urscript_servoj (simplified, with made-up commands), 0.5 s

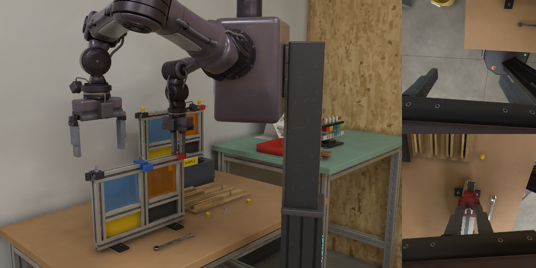R joints 99 61 -114 129 -75 -6 84, 348 -226 996, -1 0 -100, -95 31 1, 23. L joints 147 69 -140 129 -82 16 -67, 363 305 1116, 0 0 -100, -50 -87 0, 110. Torso joints 838. Base. Camera -164 1223 1344, 28 -94 -19, -96 -28 -1
right: servoj([1.7356, 1.0572, -1.9886, 2.2469, -1.3061, -0.1008, 1.4706])
right: rq_move(202)
left: servoj([2.5574, 1.1969, -2.4479, 2.2572, -1.4296, 0.2853, -1.1645])
left: rq_move(0)
set_torso([0.838])
set_base([0.000, 0.000, 0.0000])

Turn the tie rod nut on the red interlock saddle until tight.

right: servoj([1.7880, 1.0434, -2.0509, 2.2472, -1.2760, -0.0917, 0.3322])
left: servoj([2.5550, 1.1968, -2.4492, 2.2570, -1.4273, 0.2827, -1.1643])
set_torso([0.839])
